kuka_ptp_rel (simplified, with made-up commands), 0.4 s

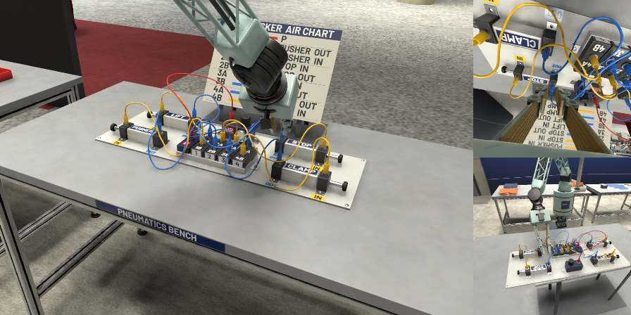R joints 30 57 79 82 25 -108, 1072 -446 119, 71 6 -70, -9 100 0, 21. Torso joints 167. Camera 128 -725 567, 80 34 -49, 41 -91 3

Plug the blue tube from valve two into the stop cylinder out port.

PTP_REL {A1 1.52, A2 -4.99, A3 5.88, A4 0.93, A5 0.91, A6 -2.28}
